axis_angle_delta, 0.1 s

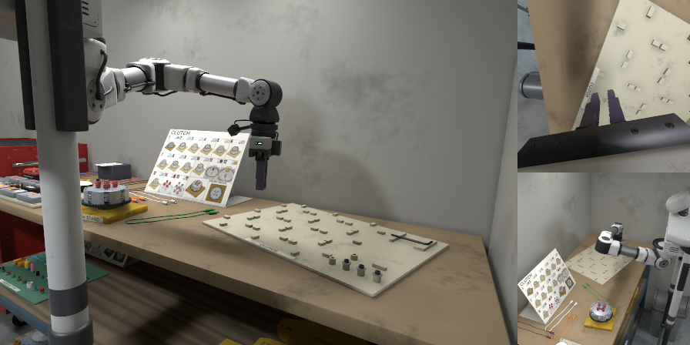R 566 -256 150, 0 1 -100, 97 24 0, 16. Base. Camera -174 -592 299, 90 42 -14, 43 -90 4

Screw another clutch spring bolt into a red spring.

position: -1.3 -4.6 0.1; rotation: -0.06 -0.01 1.00 9.0
base: 0.0 0.0 0.0
